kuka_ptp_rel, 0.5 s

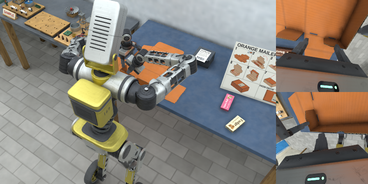R joints 90 18 -107 105 85 -44 91, 376 82 102, 3 50 -87, -5 -86 -50, 0. L joints 64 33 -68 92 69 -97 -40, 470 151 82, -1 0 -100, -100 6 1, 87. Torso joints 415. Base. Camera -628 -593 1285, 56 34 -75, 51 -86 -1

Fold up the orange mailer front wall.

R: PTP_REL {A1 -1.08, A2 -0.99, A3 -2.44, A4 -2.01, A5 -0.65, A6 2.52, A7 -0.88}
R: GRIP(0.2)
L: PTP_REL {A1 0.26, A2 -0.06, A3 0.16, A4 -0.27, A5 0.28, A6 -0.25, A7 -0.22}
L: GRIP(87.6)
SET_torso({t1 -3.3})
